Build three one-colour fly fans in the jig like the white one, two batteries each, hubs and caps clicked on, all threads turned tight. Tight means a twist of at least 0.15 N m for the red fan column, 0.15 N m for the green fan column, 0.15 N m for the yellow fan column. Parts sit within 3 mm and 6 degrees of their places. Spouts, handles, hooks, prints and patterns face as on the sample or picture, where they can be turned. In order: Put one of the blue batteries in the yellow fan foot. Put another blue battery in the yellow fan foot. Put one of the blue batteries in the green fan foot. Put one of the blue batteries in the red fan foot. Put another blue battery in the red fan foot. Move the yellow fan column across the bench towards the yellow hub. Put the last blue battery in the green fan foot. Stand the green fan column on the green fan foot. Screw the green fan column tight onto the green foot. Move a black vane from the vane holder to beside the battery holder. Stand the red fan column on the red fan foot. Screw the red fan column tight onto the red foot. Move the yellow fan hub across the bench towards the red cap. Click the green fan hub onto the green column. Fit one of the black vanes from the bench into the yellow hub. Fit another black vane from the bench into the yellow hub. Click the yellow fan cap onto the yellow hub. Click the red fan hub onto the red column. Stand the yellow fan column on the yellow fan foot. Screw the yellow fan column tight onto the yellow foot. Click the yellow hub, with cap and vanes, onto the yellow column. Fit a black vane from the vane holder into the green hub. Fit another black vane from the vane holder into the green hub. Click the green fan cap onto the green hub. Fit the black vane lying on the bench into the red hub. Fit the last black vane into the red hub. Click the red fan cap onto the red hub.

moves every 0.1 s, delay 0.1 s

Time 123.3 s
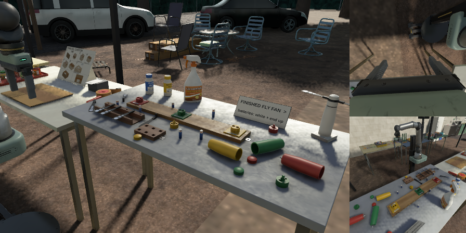C524 R376571455500600500421500561110e306511511

hold
B500496500
B500485500
B500471500
B499458500
B499448500
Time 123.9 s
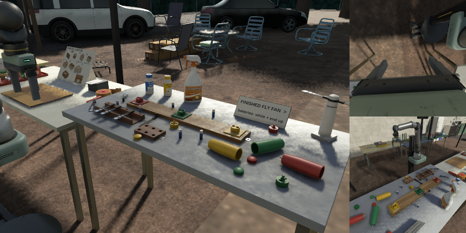C524 R383571450500600500421500561110e311511508

B500442499
B499440499
B499442500
B500448500
B500458500
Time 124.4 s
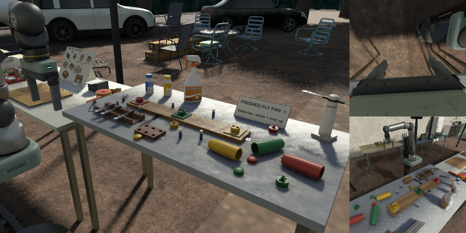C524 R408571430500600500421500561110e335511488

B500471500
hold
hold
hold
hold
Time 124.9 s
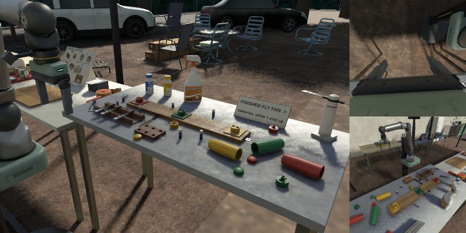C524 R415571424500600500421500561110e345511480

hold
hold
hold
R501500501 B500500499
R501500502 B500500498
R501500502500499500500 B500500497
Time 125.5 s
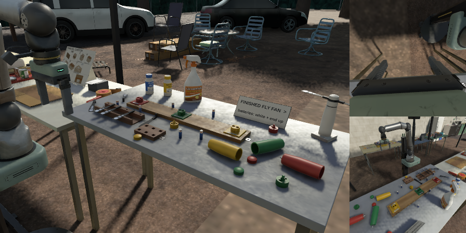C524 R416571424500600500421500561110e345511481

R502500503 B500500496
R502500504500499500500 B500500495
R502500504500499500500 B500500494
R503500504500498500500 B500500493
R504500505500498500500 B500500492
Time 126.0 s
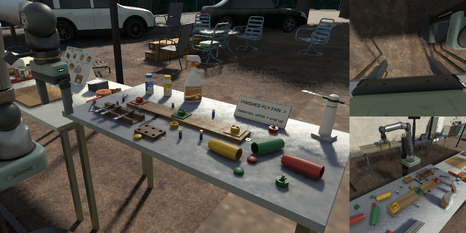C524 R416571424500600500421500561110e345511481

R504500506500498500500 B500500490
R504500506500498500500 B500500489
R504500507500498500500 B500500489
R505500508500498500500 B500500489
R505500509500497500500 B500500487
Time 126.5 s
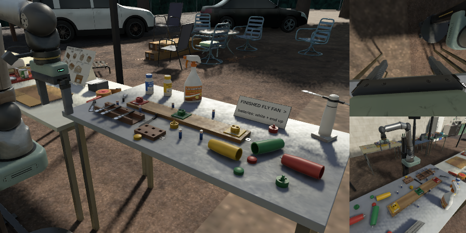C524 R416571424500600500421500561110e345510480

R505500509500497500500 B500500486
R506500509500497500500 B500500485
R506500509500497500500 B500500485
R506500510500497500500 B500500484
R507500511500497500500 B500500483
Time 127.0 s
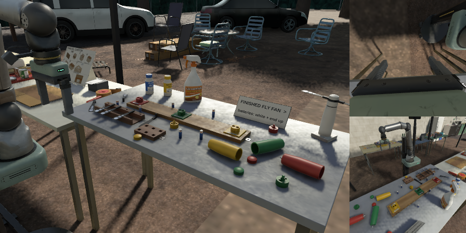C524 R416571424500600500421500561110e345510480

R508500512500496500500 B500500482
R507500512500496500500 B500500481
R507500512500496500500 B500500481
R508500513500496500500 B500500480
R509500513500496500500 B500500479
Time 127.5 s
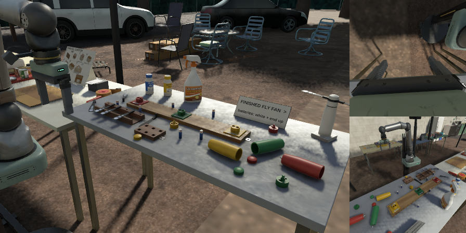C524 R416571424500600500421500561110e344510480

R508500513500496500500 B500500479
R508500514501496500500 B500500479
R509500514501496500500 B500500478
R509500514500495500500 B500500477
R509500515500495500500 B500500477
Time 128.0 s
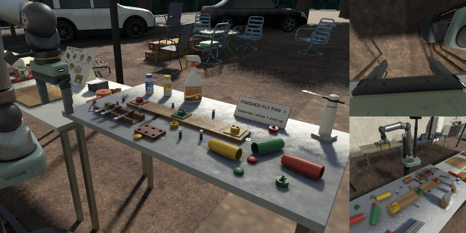C524 R416571424500600500421500561110e345510480

R509500515500495500500 B500500477
R509500515500496500500 B500500476
R509500516500495500500 B500500476
R510500516500495500500 B500500476
R510500515500495500500 B500500475
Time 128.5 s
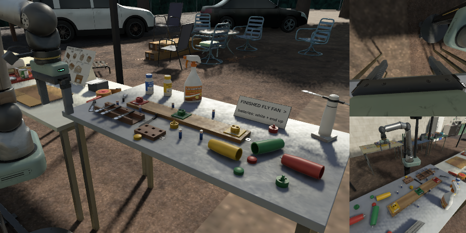C524 R416571424500600500420500561110e344510479

R509500515500495500500 B500500475
R509500516500495500500 B500500475
R510500516500495500500 B500500475
R510500516500495500500 B500500475
R509500516500495499500 B500500476
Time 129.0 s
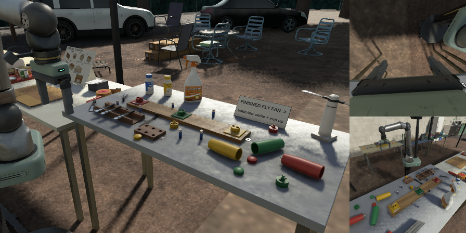C524 R416571424500600500421500561110e344510479

R510500516500495499500 B500500476
R510500515500495500500 B500500475
R510500515500495500500 B500500475
R509500516500495500500 B500500475
R509500516500495500500 B500500476
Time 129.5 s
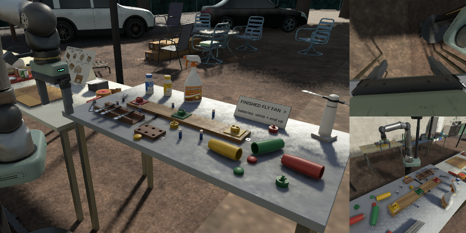C524 R416571424500600500421500561110e343510479

R509500515501496500500 B500500476
R509500515501496500500 B500500477
R509500515500495500500 B500500477
R509500514500495500500 B500500477
R509500514500496500500 B500500477
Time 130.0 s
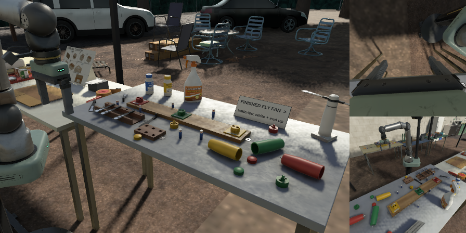C524 R416571424500600500421500561110e343510478

R509500514500496500500 B500500478
R508500514500496500500 B500500479
R508500513500496500500 B500500480
R508500513500496500500 B500500480
R508500512500496500500 B500500480
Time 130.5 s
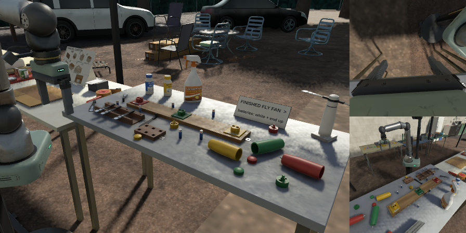C524 R416571424500600500421500561110e343510478

R507500512500496500500 B500500481
R507500511500496500500 B500500482
R507500511500496500500 B500500482
R507500510500497500500 B500500483
R506500510500497500500 B500500484
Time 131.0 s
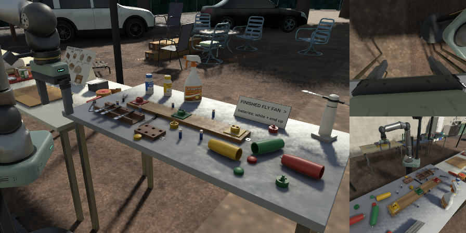C524 R416571424500600500421500561110e343510478

R506500510500497500500 B500500485
R506500509500497500500 B500500486
R505500508500497500500 B500500487
R504500508 B500500487
R505500508500498500500 B500500488
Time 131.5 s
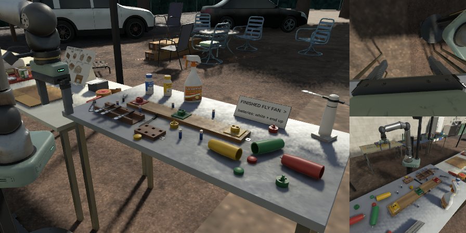C524 R416571424500600500421500561110e343510477

R505500507500497500500 B500500489
R504500506 B500500490
R503500505500499500500 B500500491
R503500504500498500500 B500500493
R503500504 B500500494
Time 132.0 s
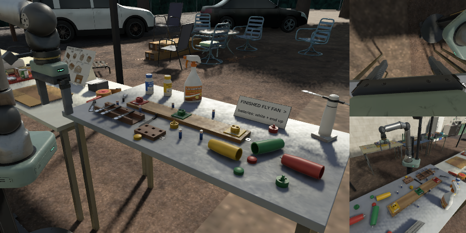C524 R416571424500600500421500561110e342510477

R502500504 B500500494
R502500503500499500500 B500500495
R501500502 B500500496
R501500501
R501500501 B500500499
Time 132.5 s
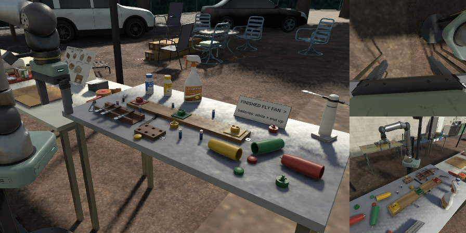C524 R415571424500600500421500561110e342510477

hold
hold
R501500503
R504500516500502500500
R508500531500504500500
R511500543500505500500
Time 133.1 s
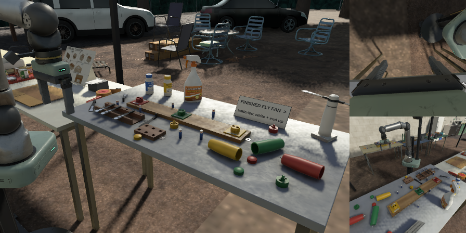C524 R417571427500600500422500562110e342509478

R513500548500506500500
R514500551500506500500
R514500552500506500500
R513500551500506500500
R513500551501506500500
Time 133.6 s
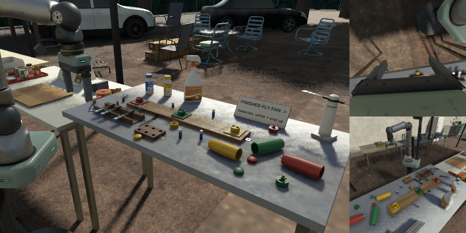C524 R423571453500600499429500570110e338509483

R514500551501505500500
R514500551500505500500
R514500551500506500500
R514500552501506500500
R514500551501506500500
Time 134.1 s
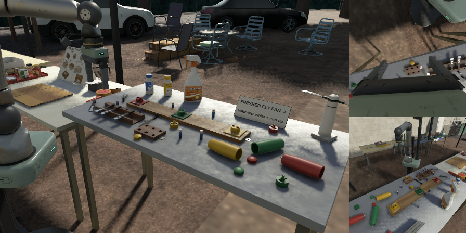C524 R431571481500600499437500578110e341509484

R513500551500506499500
R513500551500506499500
R514500552501506500500
R514500551501506500500
R514500551500506500500
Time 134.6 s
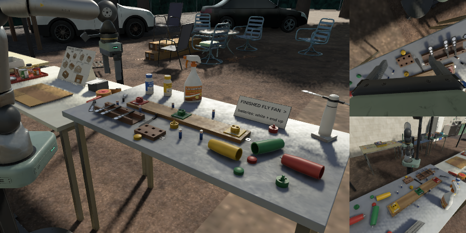C524 R438571510500600499447500585110e352511482

R513500551500506500500e538510500
R513501548501506500500
R511500539501505499500
R508500530500503500500
R504500515
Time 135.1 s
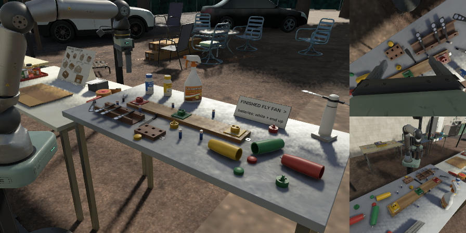C524 R445571536500600499456500590110e371516484

hold
hold
R500500500
hold
R500495500e499495500
